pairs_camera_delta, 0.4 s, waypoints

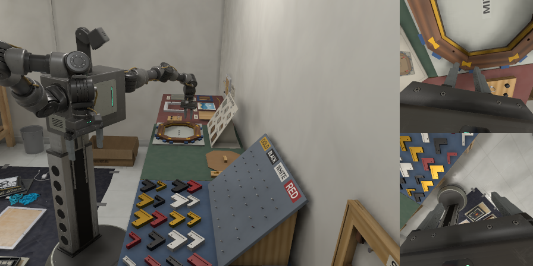R -383 58 1083, -5 93 37, -49 30 -82, 110. L -86 -116 2360, -5 93 37, -94 -17 30, 33. Base. Camera 1643, 5 -93 -37

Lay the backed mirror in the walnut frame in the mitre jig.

R: position x=+0 y=-1 z=+0 rotation rx=+0.1 ry=+0.0 rz=-0.1 | L: position x=-10 y=-3 z=-44 rotation rx=-0.2 ry=+1.3 rz=+0.5 | base forward=+0 left=+0 turn_left=+0.0
